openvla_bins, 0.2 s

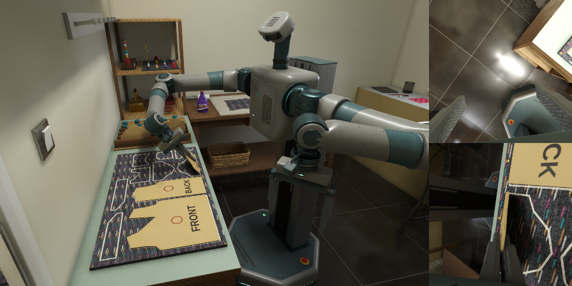R -107 81 1276, 61 65 46, -76 63 13, 4. L 225 205 733, 1 90 44, -85 -23 48, 128. Base. Camera 679, -1 -90 -44

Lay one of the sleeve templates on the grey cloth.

128 128 128 128 128 127 59 128 128 128 128 128 128 255 128 128 128
